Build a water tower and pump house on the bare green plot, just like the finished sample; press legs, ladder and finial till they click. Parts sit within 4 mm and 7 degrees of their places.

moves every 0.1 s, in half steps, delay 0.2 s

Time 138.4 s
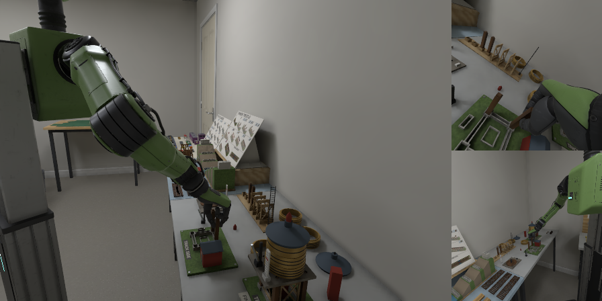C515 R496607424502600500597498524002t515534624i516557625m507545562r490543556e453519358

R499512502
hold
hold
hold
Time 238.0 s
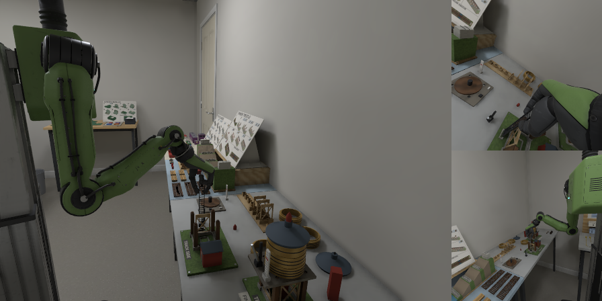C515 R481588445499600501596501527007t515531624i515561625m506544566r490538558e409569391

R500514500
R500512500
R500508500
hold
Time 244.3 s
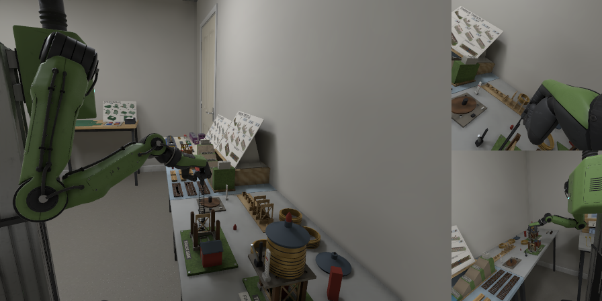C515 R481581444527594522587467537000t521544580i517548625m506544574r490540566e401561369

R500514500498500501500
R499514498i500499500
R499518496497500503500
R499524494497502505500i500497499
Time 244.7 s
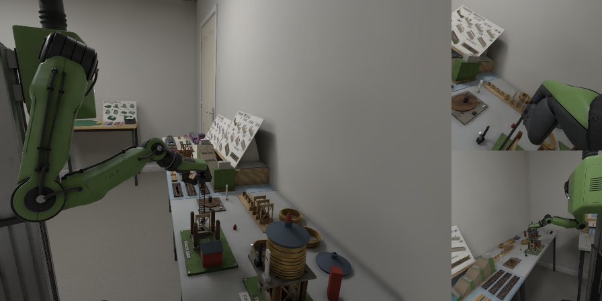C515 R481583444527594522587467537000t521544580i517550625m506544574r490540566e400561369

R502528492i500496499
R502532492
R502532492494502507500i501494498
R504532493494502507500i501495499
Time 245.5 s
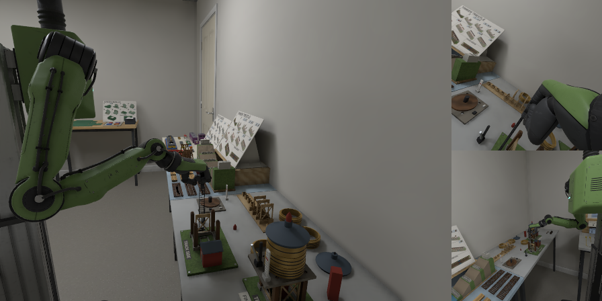C515 R481583444527594522587467537000t521544580i517550625m506544574r490540566e400561369

R502498500500500500500i501493498
R502486500i501494498
R500474502500502500500
R498466501i500501500
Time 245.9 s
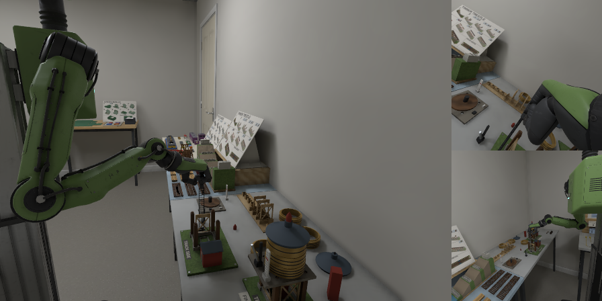C515 R481581444526594522587467537000t521544580i518544623m506544574r490540566e401561368

R498472501500500498500i500502501
R500486500
hold
Ri499502501
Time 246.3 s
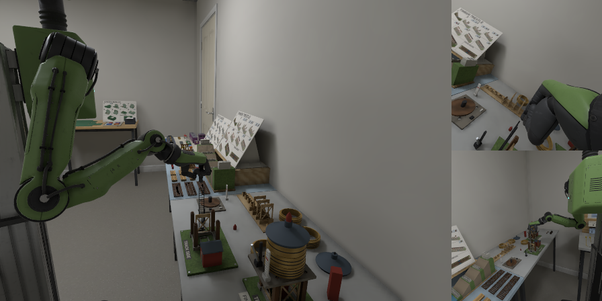C515 R481577444527594522587466536000t521544580i518546624m506544574r490540566e403560368

hold
Rt500500502i499504502m500500501
Rt499498517i499518504m499501511
Rt497481538i501532505m499513534
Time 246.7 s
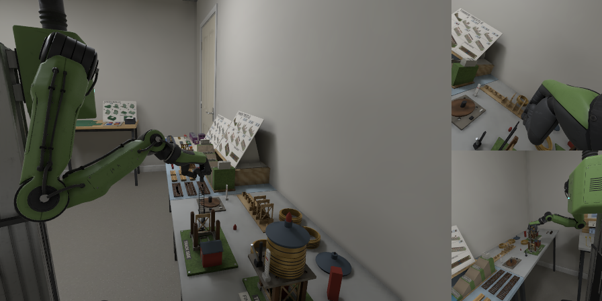C515 R481577444527594522587466536000t521544581i517549625m506544575r490540566e403560368

Rt495454539i503546500m499544546
Rt496449522i504536498m501557535
Rt498466505i503525496m501544515
Rt499484498i504514496m501523501
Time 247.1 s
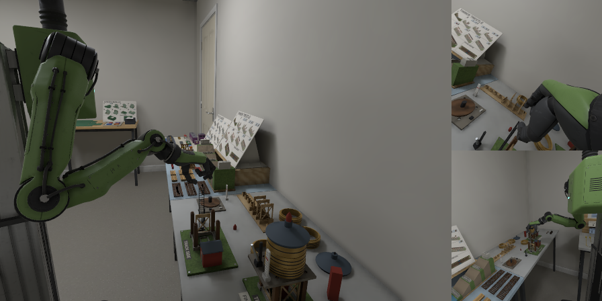C515 R481577444527594522587466536069t516504625i519592628m505583624r490540566e403560368

hold
hold
hold
hold
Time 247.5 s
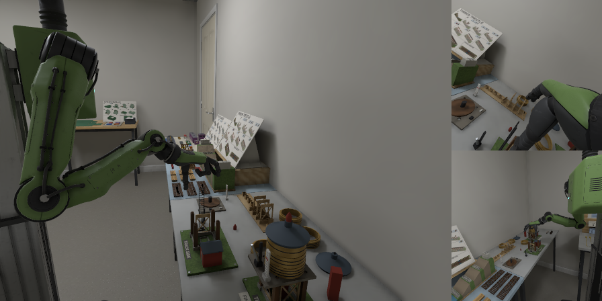C515 R481577444527594522587466536096t515488623i523601626m506606625r490540566e403560368

hold
R511504490499506504500t500507501i501499500m500496500
R524508479500514508500t500516501i501491500m500488500
R535514467502520511500t500515501m500487500
R542520461503526513500t500512500i500494498m500488500
R545526457503530515500t500513500i500493499m500488500
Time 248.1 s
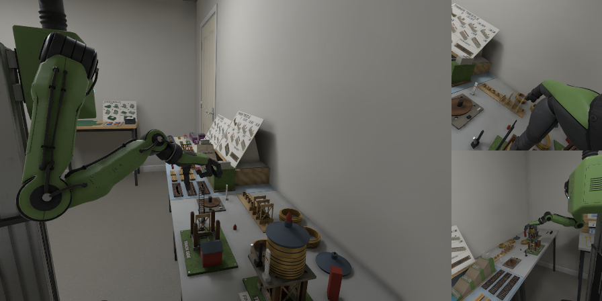C515 R484578441525595520590469530081t515500624i524594627m506598625r490540566e408558365

R547526458501532515500t500514500i500489500m500488500
R547526458501534515500t500512500i500488500m500488500
R545526457501534513500t500510500i500488500m500488500
R545526457499534512500t500509500i500488500m500488500
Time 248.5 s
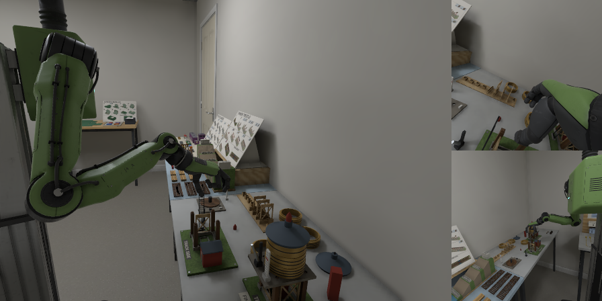C515 R494585431519597516598480506048t515517625i524581626m506580625r490540566e416556363

R545526457499534512500t500509500i500488500m500488500
R543526459500534510500i500491500
R543526459500534510500t500504499i500497499m500498499
R543526459500536510500t500502500i500497500m500497500
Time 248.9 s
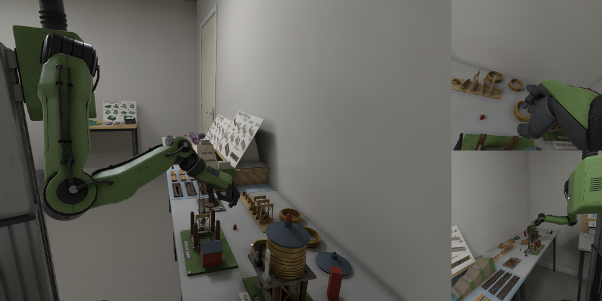C515 R502590423514598513598488484025t515527625i524568626m506567625r490540566e422556365

R545526459498536510500t500501500m500499500
R543526459498534510500t500505499i500496500m500497500r500500498
R543526459498534510500t500501500i500499500m501500500r499500500
R538524462498532508500t500504499i500498499m500498499r499500500
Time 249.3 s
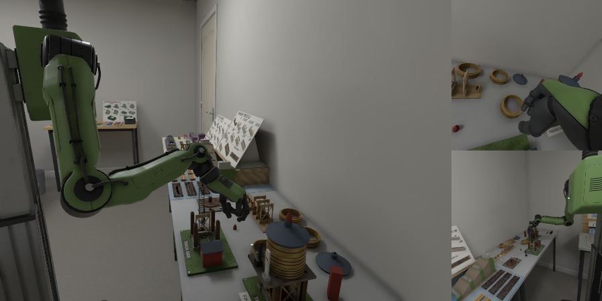C515 R511596414509599510591495459019t515530624i524564626m506564625r490540566e429557370

R533520467498528508500t500500501i500499500m500499500r500500501
R525514473499522506500t500502500i500498500
R517510479500514502500t500506498i499496499m500497499r500500497
R509504488500508500500t500499500i500501500m500500501r500500501
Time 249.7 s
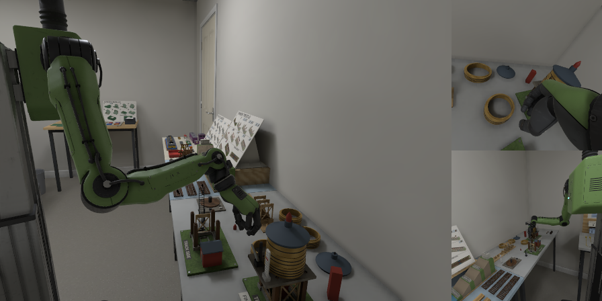C515 R519601407504600508580501440014t515533624i524562625m506562625r490540566e436557375

Rr500500501
Rm500501501
hold
B500500501
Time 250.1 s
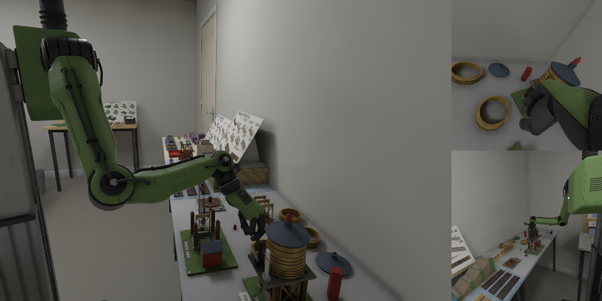C515 R520602405504600507577502436014t515533624i524562625m506562626r490540566e437556376

B500500506
B500500517
B500500531
R501500504 B500500544
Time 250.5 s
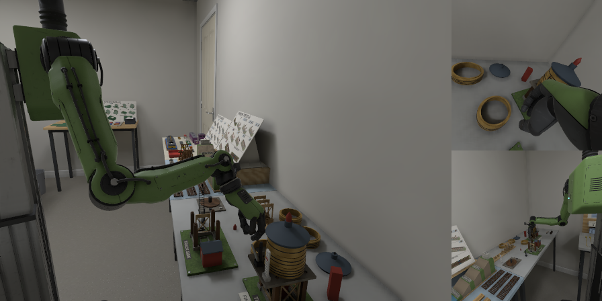C515 R521602408504600508578502438015t515532624i524562625m506562626r490540566e438556377

B500500554
B500500562
B500500569
B500500575
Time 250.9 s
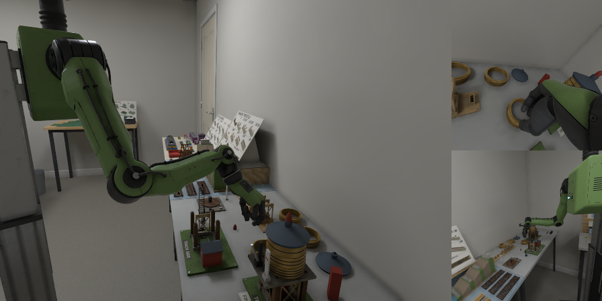C515 R523602436502600508588502452015t515532624i524562625m506562626r490540566e446556389

R499500502500498500500 B500500578
B500500578
B500500576
B500500573
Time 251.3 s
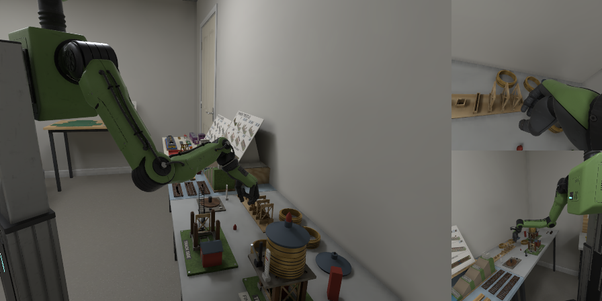C515 R520602468501600508596502472015t515532624i524562625m506562626r490540566e454556409

B500500568
B500500560
B500500550
B500500540
